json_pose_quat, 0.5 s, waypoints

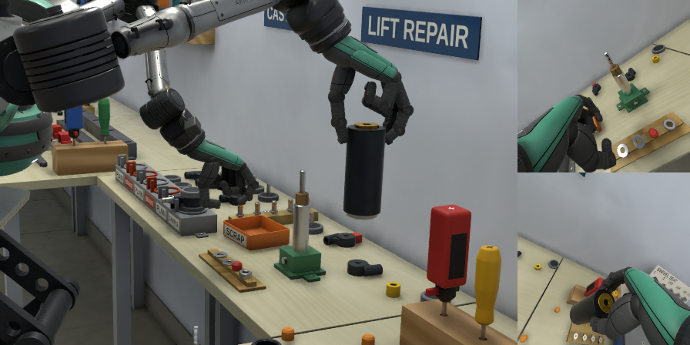R 608 -180 325, 1 -1 -100, 99 17 1, 44, tips 16 17 124, 24 76 125, 6 77 125, -10 43 56, -22 41 51. L 419 201 108, 10 -6 -99, -91 -40 -6, 19, tips 16 -23 107, 17 -71 108, 7 -44 74, -10 -41 65, -22 -40 59. Camera 444 -1297 535, 2 97 -23, 100 -1 2
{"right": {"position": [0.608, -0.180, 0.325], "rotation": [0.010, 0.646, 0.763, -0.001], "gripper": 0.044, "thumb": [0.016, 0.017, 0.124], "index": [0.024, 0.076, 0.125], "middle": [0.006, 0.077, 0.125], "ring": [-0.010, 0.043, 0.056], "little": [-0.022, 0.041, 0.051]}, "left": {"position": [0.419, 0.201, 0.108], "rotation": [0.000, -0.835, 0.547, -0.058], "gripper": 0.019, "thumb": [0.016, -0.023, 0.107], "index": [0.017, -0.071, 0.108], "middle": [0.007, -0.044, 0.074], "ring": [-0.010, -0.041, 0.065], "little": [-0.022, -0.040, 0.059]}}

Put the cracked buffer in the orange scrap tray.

{"right": {"position": [0.608, -0.180, 0.327], "gripper": 0.029, "thumb": [0.017, 0.042, 0.118], "index": [0.023, 0.065, 0.123], "middle": [0.007, 0.064, 0.122], "ring": [-0.010, 0.044, 0.056], "little": [-0.021, 0.041, 0.052]}, "left": {"position": [0.516, 0.176, 0.197], "rotation": [-0.005, -0.838, 0.543, -0.056], "gripper": 0.020, "middle": [0.007, -0.044, 0.073], "ring": [-0.010, -0.040, 0.066], "little": [-0.022, -0.039, 0.059]}}
